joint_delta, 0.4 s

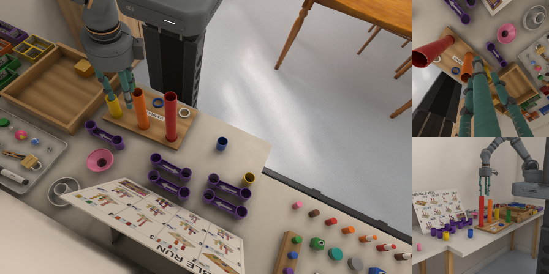R joints 56 -96 28 111 -13 48 -58, 415 89 247, 0 0 -100, 100 -8 0, 49. Torso joints 861. Base. Camera 747 394 791, -49 -9 -87, -36 93 11

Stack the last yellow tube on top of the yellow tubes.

R372555606355488540561500 T499 B500500500
